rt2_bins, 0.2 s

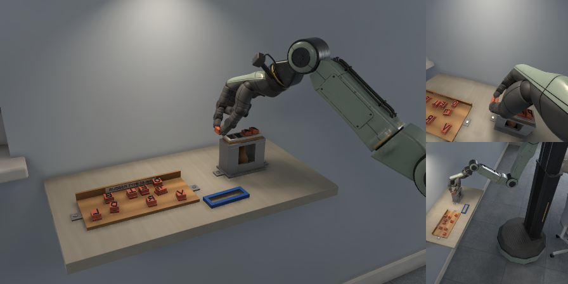R 679 -56 138, 33 37 -87, 81 -59 5, 5, tips 20 39 149, 21 74 150, 8 53 82, -13 49 73. Base. Camera 252 764 511, 44 -80 -41, -87 -49 1

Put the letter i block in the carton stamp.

0 115 103 128 126 128 128 255 128 128 128 128 128 128 128 128 127 128 129 127 128 128 128
